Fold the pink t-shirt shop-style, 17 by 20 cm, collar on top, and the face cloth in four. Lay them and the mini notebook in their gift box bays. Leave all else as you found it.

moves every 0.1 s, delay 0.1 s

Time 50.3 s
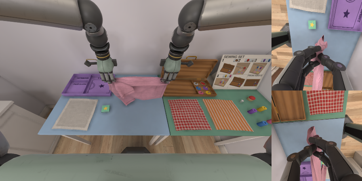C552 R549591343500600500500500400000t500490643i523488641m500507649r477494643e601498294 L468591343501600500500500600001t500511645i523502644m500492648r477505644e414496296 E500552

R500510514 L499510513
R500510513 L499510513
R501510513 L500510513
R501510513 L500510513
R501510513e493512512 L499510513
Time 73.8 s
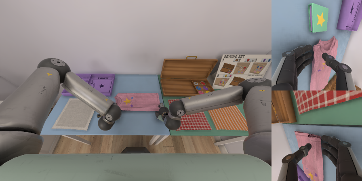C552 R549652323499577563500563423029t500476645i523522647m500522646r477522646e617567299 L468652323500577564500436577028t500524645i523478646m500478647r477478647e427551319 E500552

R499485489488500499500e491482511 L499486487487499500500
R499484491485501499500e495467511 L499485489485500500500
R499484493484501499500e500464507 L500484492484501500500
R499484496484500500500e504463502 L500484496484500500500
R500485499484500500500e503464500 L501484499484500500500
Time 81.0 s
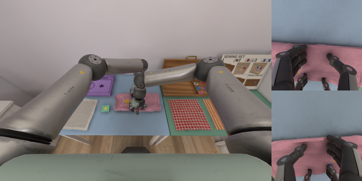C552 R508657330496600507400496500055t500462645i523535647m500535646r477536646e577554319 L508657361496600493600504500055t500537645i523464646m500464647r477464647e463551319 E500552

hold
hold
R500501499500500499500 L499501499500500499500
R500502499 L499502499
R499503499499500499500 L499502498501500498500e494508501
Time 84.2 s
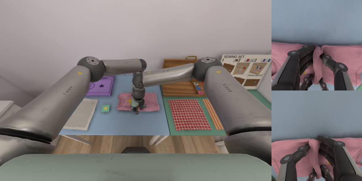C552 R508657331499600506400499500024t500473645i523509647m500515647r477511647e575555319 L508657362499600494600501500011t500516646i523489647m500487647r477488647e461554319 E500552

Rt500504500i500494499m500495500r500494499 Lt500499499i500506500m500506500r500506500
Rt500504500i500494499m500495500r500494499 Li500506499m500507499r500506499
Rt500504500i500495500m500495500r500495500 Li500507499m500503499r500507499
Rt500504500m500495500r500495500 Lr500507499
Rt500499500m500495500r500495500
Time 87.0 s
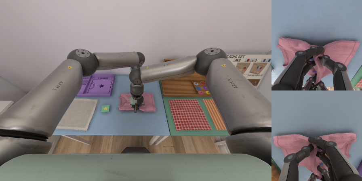C552 R506647330500600508400500500004t500484643i523487640m500505647r477495645e572545319 L505646361500600492600500500004t500511644i523509641m500490647r477499645e455546320 E500552

R494485498 L494485498499499500500e497485500
R493485497 L493485498e496487500
R493485497501500500500e491484499 L491485498499500500500
R492486497e488479498 L491486498
R491486497 L491486497
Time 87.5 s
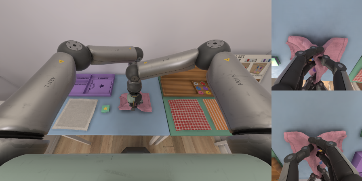C552 R502638329500599510400500499004t500484643i523487640m500505647r477496645e568535319 L501638360500600490600500500004t500511644i523509641m500490647r477499645e450539320 E500552

R491486497 L491486497499500500500e495488499
R491487497501500500500 L491486497e497484498
R490487497e489487498 L490487497e496487498
R490487497e488481496 L490487497
R490486497501500500500e488483496 L490487497499500500500
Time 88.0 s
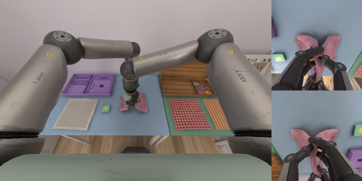C552 R497631329500599511400500499004t500484643i523487640m500505647r477496645e563528318 L496631359500599489600500500004t500511644i523509641m500490647r477499645e445531319 E500552

R490487497 L489488497
R490488497 L490488497
R490489497 L491488498
R490489497 L490489497e495491498
R490489497 L489490497e494486496
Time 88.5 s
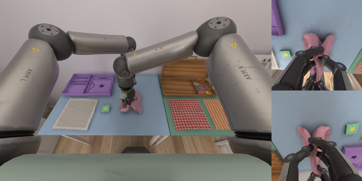C552 R491625328500599512400500499004t500484643i523487640m500505647r477496645e558524317 L491625359500599488600500500004t500511644i523509641m500490647r477499645e440527318 E500552

R489489497 L488489497
R488489496e489490496 L488489496
R488490496e486484493 L489490497
R488490497e487487494 L488490497
R488490496e488493496 L487490497
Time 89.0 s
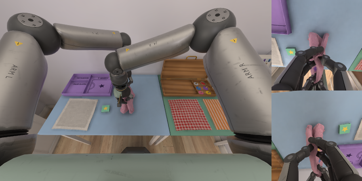C552 R485620327500599512400500499004t500484643i523487640m500505647r477496645e552518314 L485619358500599488600500500004t500511644i523509641m500490647r477499645e435521316 E500552

R488490496 L487490497
R488491496 L488491496
R487491496 L488491497
R487491496 L487491496
R487492496 L486492496
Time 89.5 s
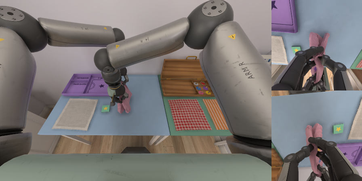C552 R479616325500599512400500499004t500484643i523487640m500505647r477496645e547516313 L479615356500599488600500500004t500511644i523509641m500490647r477499645e429519314 E500552

R487492496 L487492496
R487493496 L487492496
R488493496 L487493496
R488493495 L487494496
R487494496 L487494496
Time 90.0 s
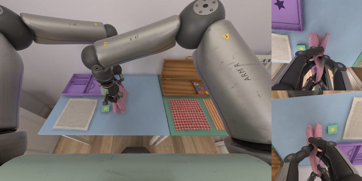C552 R471612324500599512400500499004t500484643i523487640m500505647r477496645e540515310 L470612355500599488600500500004t500511644i523509641m500490647r477499645e421516311 E500552

R487494495 L487494496
R488495495 L488495496
R489496496 L489495496
R492497497 L492496497
R494497497 L494497497
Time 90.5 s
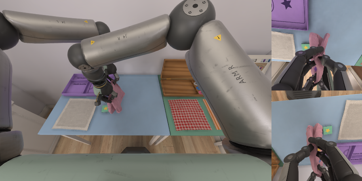C552 R464609322500599512400500500004t500484643i523487640m500505647r477496645e534515308 L464609353500599488600499500004t500511644i523509641m500490647r477499645e416514308 E500552

hold
R500499498 L500499499
hold
hold
hold
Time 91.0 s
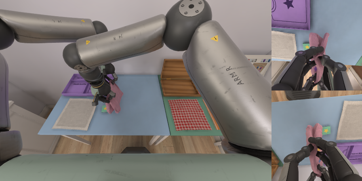C552 R462609322500599512400500500004t500484643i523487640m500505647r477496645e533515308 L462609353500599488600500500004t500511644i523509641m500490647r477499645e415514308 E500552

hold
hold
L502498499
hold
hold
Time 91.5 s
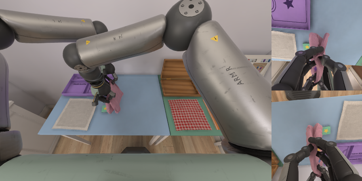C552 R462609322500599512400500499004t500484643i523487640m500505647r477496645e533515308 L462609353500599488600500500004t500511644i523509641m500490647r477499645e415514308 E500552

hold
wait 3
R501500499500500502500 L501500498500499502500e509497502
R501501499501500505500 L500502498499499505500e516493503
R501503499501501508500 L501503499499500507500
R501504499501501509500 L502504500500500509500m500518493e526495506
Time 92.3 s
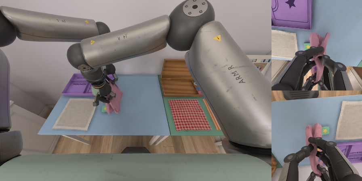C552 R462610322494599513400494500004t500484643i523487640m500505647r477496645e538516310 L462610353494599487600506500004t500511644i523509641m500490647r477499645e421512309 E500552

R501506499500500510500 L501506499500500511500
R501506499500500512500e528509511 L501506499500500512500
R502507499501500512500 L501507499500500512500e536500507
R502507499501500512500 L501507499500500512500e539499505
R502507498500500512500 L502506499500500512500e539503505
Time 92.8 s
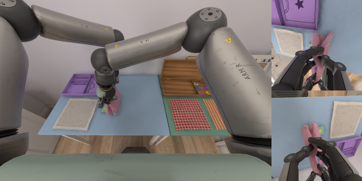C552 R462614322474596513404473500004t500484642i523487640m500506648r477496645e551521315 L461613353474596487596527500004t500511644i523509641m500489648r477499645e437510312 E500552

R503507499500501512500 L503507499499499511500
R505509499 L505509499499500507500m500519492
R507509499501500503500 L506509499500500503500
R509508498 L508508498
R512507498500500500500 L512507499
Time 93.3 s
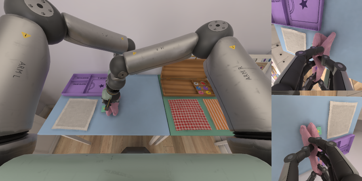C552 R464618322463592514407462500004t500485642i523487640m500506648r477496645e561527318 L464618352463592486593537500004t500510644i523509641m500489648r477499645e448514314 E500552

R513506499 L514505499
R513504499500500499500 L514504499500500499500
R513503499500500498500 L513503499500500498500
R513503498500500498500 L512502499500500498500
R512502499500500498500 L512502498500500498500
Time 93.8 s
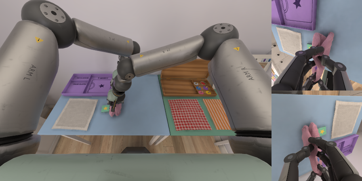C552 R471621322465593514407464500004t500485642i523487640m500506648r477496645e566528318 L471621353465593486593535500004t500510644i523509640m500489648r477499645e453516314 E500552

R513502499500500498500e506496499 L513502498500500498500
R514502498500500498500 L513502499
R514501498 L513501499501500498500
R514501499500500498500 L514501498
R514501499 L514500499500500498500
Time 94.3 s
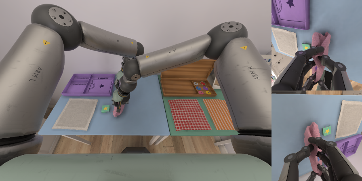C552 R478623322468594514405467499004t500485642i523487640m500506648r477496645e570527317 L478622352468594486595533500004t500510644i523509640m500489648r477499645e456518315 E500552

R513501499500500498500 L513500499
R512500499 L512500499500500498500
R510499498 L510500498
R507499499500501499500 L507499499
R504499499
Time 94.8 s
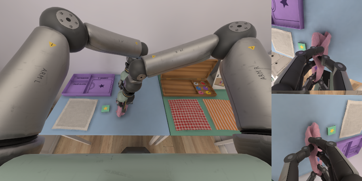C552 R484623322470594514405469500004t500485642i523487640m500506648r477496645e574527317 L484623352470594486595530500004t500510644i523509640m500489648r477499645e459519315 E500552

hold
hold
hold
hold
hold
hold
L499499499
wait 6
R502501499 L502500498
R504502499500500499500 L504502498500499499500
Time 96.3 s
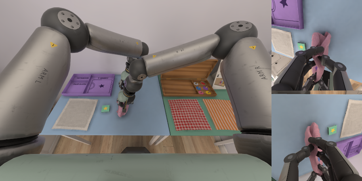C552 R484623322470594514405470500004t500485642i523487640m500506648r477496645e575527317 L484623353470594486595530500004t500510644i523509640m500489648r477499645e460520315 E500552

R507503498 L507503499
R509503498500500499500 L509503499500500498500
R511504498500500498500 L511504499
R511505499 L511505499501500498500
R511506499501500498500 L511505498
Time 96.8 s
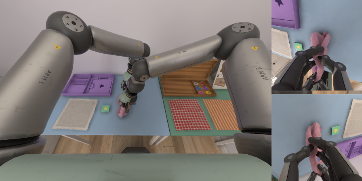C552 R489625321472595513404472500004t500485642i523487640m500506648r477496645e578528317 L489625352472595486596528500004t500510644i523509640m500489648r477499645e462522315 E500552

R511506499 L511505498500500498500
R511506498500500498500e505500499 L510506499500500498500
R511506498 L510506499500500498500
R510506499500500498500 L510506499500500498500
R510506499500500498500 L510506499
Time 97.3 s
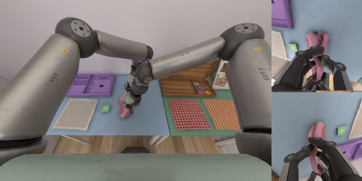C552 R495628321475596514403474500004t500485642i523487640m500506648r477496645e580528316 L494628352475596486597525500004t500510644i523509640m500489648r477499645e464524315 E500552

R510507498500500498500 L510507498500500498500
R510508498500500498500 L509507498501500498500
R509508498500500498500 L508507499501500498500
R509508499500500498500 L509508499501500498500
R509508499500500498500 L509509498500500498500
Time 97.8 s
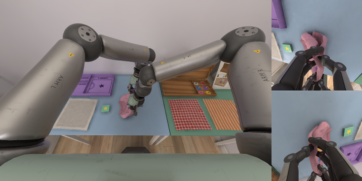C552 R501633321478597513402478499004t500485642i523487640m500506648r477496645e583530316 L500632352478597486598522500004t500510644i523509640m500489648r477499645e467529316 E500552

R509508498499500498500 L509508498500500498500
R508509498 L508508498501500498500
R508509498500501498500 L508508498501500498500
R508509498 L508509498500500498500
R509508498500500498500 L509508499501500498500
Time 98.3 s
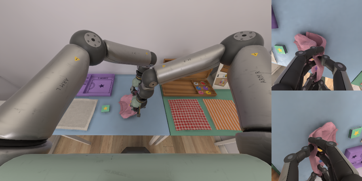C552 R506638321481597513402481500004t500485642i523487640m500506648r477496645e584533316 L505638352481597487598519500004t500510644i523509640m500489648r477499645e469533316 E500552

R509508499500500498500e501501500 L509508499501500498500
R509508499500500498500 L509508498500500498500
R508508498500500498500 L508508498500500498500
R509509498 L508508498501500498500
R509508499500500498500 L509508499
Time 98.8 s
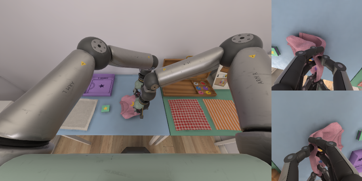C552 R510643321484598512401484500004t500485642i523487640m500506648r477496645e585534316 L510642351484598487599516500004t500510644i523510640m500489648r477499645e471536316 E500552

R510508498 L510508499500500498500
R510508498500500499500 L509507498
R510508498500500499500 L508507498
R509507498500500498500 L509508498500500499500e509514499
R509507498 L510508499500500498500e508516499
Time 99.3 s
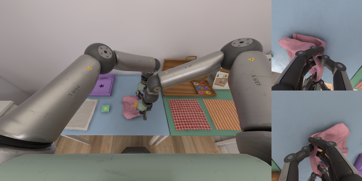C552 R516647320486598512401486500004t500485642i523487640m500506648r477496645e588537316 L515647351486598487599514500004t500510644i523510640m500489648r477499645e475540315 E500552

R509508499 L509507498e508514499
R509508499500500498500e503503500 L509506499501499499500e510511497
R509507498 L508506498501499499500
R507505498 L507506498500500498500
R506506498500501499500 L505506498
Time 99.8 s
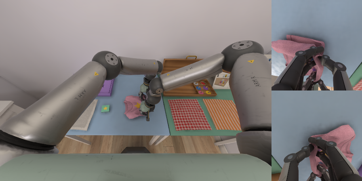C552 R521652320489599512401489499004t500485642i523487640m500506648r477496645e591540315 L521652351489599488599511501004t500510644i523510640m500489648r477499645e480547313 E500552

R504503499 L504503499
hold
hold
R499499499
hold
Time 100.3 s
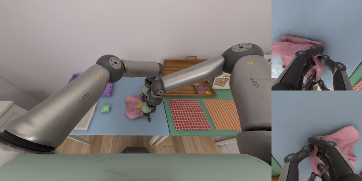C552 R523654320489599512401489500004t500485642i523487640m500506648r477496645e592540315 L523653351490599487599511500004t500510644i523510640m500489648r477499645e481548313 E500552

hold
L499499499
Rt500515493i500503502m500486493r500494496 Lt500481489i500497501m500516493r500508496
R499498499t500505498i500517505m500499497r500508500 L499498499t500494496i500485505m500504497r500495500
Rt500493502i500526506m500513499r500520501 Lt500510500i500476505m500491498r500481501
R500498499t500489503i500529505m500517499r500525501 L499497499t500516501i500473505m500486499r500483501
R500498499t500486503i500525503m500518499r500524501 Lt500519502i500476503m500486500r500480501
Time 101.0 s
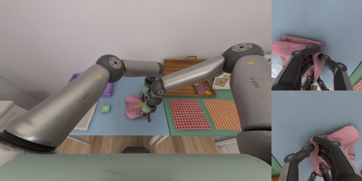C552 R523653320489599512401489500016t500481643i523508645m500515647r477511646e592540315 L523653351490599488599511500015t500516644i523491645m500483646r477486646e481548313 E500552

R499497499t500490502i500520501m500514499r500515501 L499498498t500513501i500483501m500490500r500488500
R499497499t500496501i500511501m500506500 L499498498t500506500i500491500m500496500r500493500
Rt500499500i500505500m500501500r500502500 L499497499t500501500m500499500r500498500
Rm500499501 Lm500501500
Ri500499500
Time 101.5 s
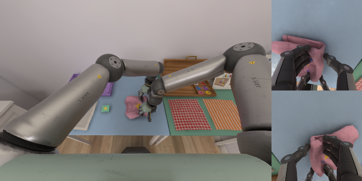C552 R523653320489599512401489500035t500473645i523526647m500525647r477525646e592539315 L523652351490599487599510500035t500527645i523475646m500474646r477475646e481547313 E500552

L499499498
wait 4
L498499498
hold
L498499499
hold
hold
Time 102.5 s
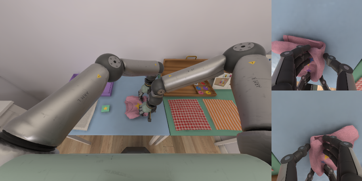C552 R523653320489599512401489500035t500473645i523525647m500525647r477525646e592539315 L523652351490599487599510500034t500527645i523475646m500475646r477475646e481547313 E500552

R500494499500500499500 L499494498500500499500
R500488499 L499489498
R499483499500500498500 L499484498501500498500
R499480499500500497500 L498480498500500497500
R497476499500500496500e490480500 L497475499500500496500
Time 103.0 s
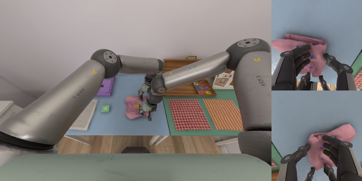C552 R524646320492599512400492500035t500473645i523525647m500525647r477525646e591535314 L523646351492599488600508500034t500527645i523475646m500475646r477475646e476542315 E500552

R495474499500499495500e485477500 L496474499500500496500
R494476499500499495500 L493476499500499495500
R494480499500497495500 L491480498500497495500
R497487499499492496500 L489487498501491497500
R501493500498488498500 L487493497502486500500
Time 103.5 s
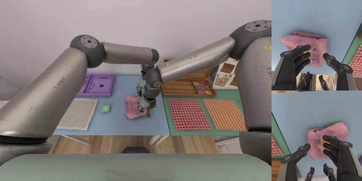C552 R522635320500599512400500494035t500473645i523525647m500525647r477525646e585524314 L520634351501599489600500507034t500527645i523475646m500475646r477475646e464534318 E500552

R504496501497486499500 L486495495502484501500
R507496501497486499500 L484496494502484501500
R508496501498486499500 L482496493503484501500
R508496502498486499500 L480497493503484501500
R508497502498485499500e507495497 L479497492502484501500
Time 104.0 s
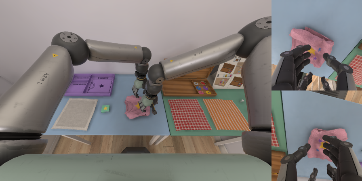C552 R526633321499600506405501468035t500473645i523525647m500525647r477525646e589523312 L511633348502600494593501536034t500527645i523475646m500475646r477475646e450533319 E500552

R508498502498485499500 L480497492502484501500
R508498503498486499500 L480498492502484501500
R507498503497486499500 L480499491502484501500e479495498
R506498503498486499500 L480498492502484501500e484491497
R504499503498485499500 L481498492502483501500e484493497
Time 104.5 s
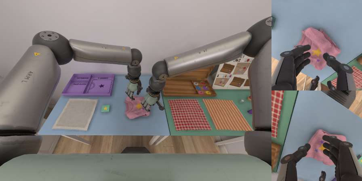C552 R530633323499600502418500443035t500473645i523525647m500525647r477525646e592521311 L501632344501600498578500562034t500527645i523475646m500475646r477475646e437531319 E500552

R502499503499485499500 L483499492502484501500e484499498
R500499503499485500500 L485500493501485501500
R499499503500484500500 L485500493500485500500
R500500504500484500500 L486499493500485500500
R500499504500483500500 L486499492500485500500e488497497
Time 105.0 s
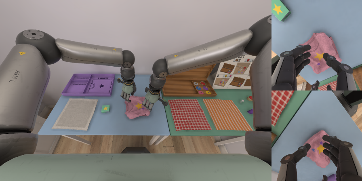C552 R530633325500600500438500422035t500473645i523525647m500525647r477525646e592520311 L492632341500600500556500583034t500527645i523475646m500475646r477475646e429532317 E500552

R500499504500484500500 L486499492500486500500e489491496
R499499505501484500500 L486499493500486500500e488494496
R499499506501484500500 L486499493500485500500
R500499506500483500500e494495500 L487500492499485500500
R500499506500483500500 L487500492499486500500
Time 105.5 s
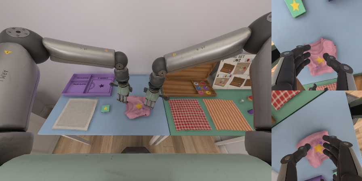C552 R530632328500600500465500406035t500473645i523525647m500525647r477525646e590518311 L485632337501600500532500595034t500527645i523475646m500475646r477475646e421530315 E500552

R500499506500484500500 L487499492500486500500
R500500507501484500500 L488499492500485500500
R500499507501485500500 L489499493500486500500
R500499506500487500500 L491499493500488500500
R500499504500489500500 L492499495500490500500
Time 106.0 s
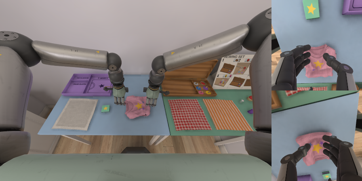C552 R530632332500600500493500400035t500473645i523525647m500525647r477525646e588517311 L479632334501600500507500600034t500527645i523475646m500475646r477475646e415531313 E500552

R500499503500492500500 L494500495500493501500
R500499501500496500500 L497500497500496501500
L500499498500499500500
hold
L500499499
hold
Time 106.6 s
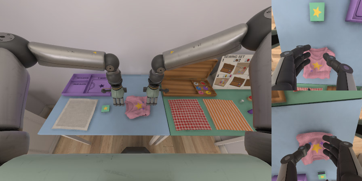C552 R530632333500600500500500400035t500473645i523525647m500525647r477525646e587516311 L477632333500600500500500600034t500527645i523475646m500475646r477475646e413532313 E500552

hold
L501500499
hold
hold
L500499500
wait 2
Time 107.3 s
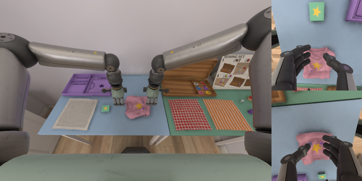C552 R530632333500600500500500400035t500473645i523525647m500525647r477525646e587516311 L478632333500600500500500600034t500527645i523475646m500475646r477475646e413532313 E500552

B500502500
B499508500
B497517500
R498499499 B496527500
B494536500
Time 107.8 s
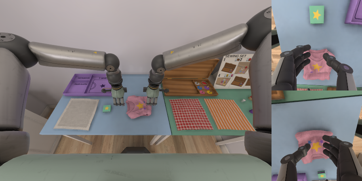C552 R530633333499600499500499400035t500473645i523525647m500525647r477525646e586517311 L477632333500600500500500600034t500527645i523475646m500475646r477475646e412532313 E500552

B493544501
B492550501
B492557500
B491561500
B490565500
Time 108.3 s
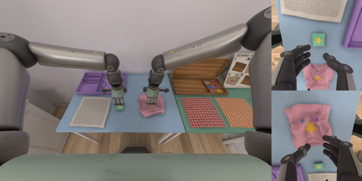C552 R530633333500600500500500400035t500473645i523525647m500525647r477525646e587517311 L477632333500600500500500600034t500527645i523475646m500475646r477475646e413532313 E500552

B489567501
B489569501
B489569501
B490568500
B490565500
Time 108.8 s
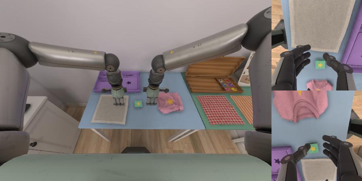C552 R531632334500600500500500400035t500473645i523525647m500525647r477525646e588517311 L478632333500600500500500600034t500527645i523475646m500475646r477475646e414532313 E500552

B491563501
B491557501
B492550500
B493544500
B495537500
